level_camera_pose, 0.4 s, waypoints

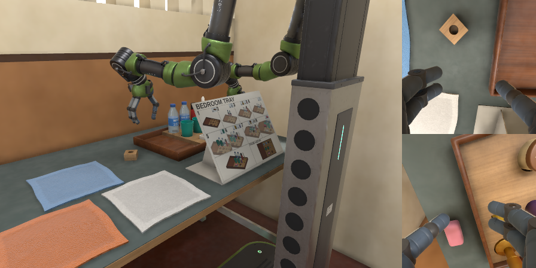R 173 339 1450, -9 100 -1, -79 -7 -61, 47, tips 0 -33 146, 12 32 147, -12 31 147. L -228 266 1027, 0 100 0, 70 0 72, 66, tips 0 42 145, 12 -41 146, -12 -41 146. Base. Camera 448, 0 31 95, 100 0 0
R543585612491600499421493439047t500500500i500500500m500500500 L443566507500600500570500572066t500500500i500500500m500500500 B500500500

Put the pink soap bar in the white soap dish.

R539594634489599499427491432049t500499500i500501500m500501500 L443566507500600500570500572067
